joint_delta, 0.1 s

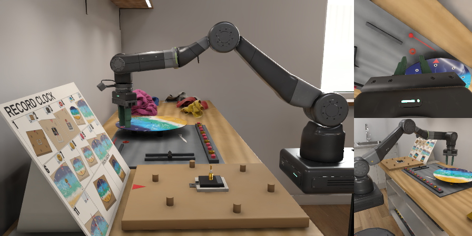R joints 3 63 33 0 84 -39, 773 -98 82, 1 0 -100, 59 -81 0, 34. Torso joints 413. Base. Camera 607 1142 344, -2 -98 -19, -100 3 0

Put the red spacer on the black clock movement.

R500508518500474500500 B500500500
